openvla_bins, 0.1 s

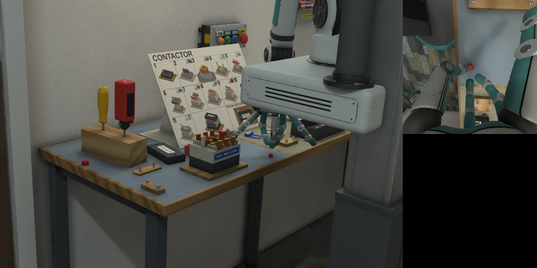R 205 23 1609, -5 97 23, 8 -22 97, 22, tips 0 -19 147, 113 -37 129, 11 15 146, -11 15 147, -113 -37 129. Base. Camera 548, 4 -95 -30

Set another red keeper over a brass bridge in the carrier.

128 132 128 128 128 128 35 128 128 128 128 128 128 128 128 128 128 128 128 128 128 128 128 128 128
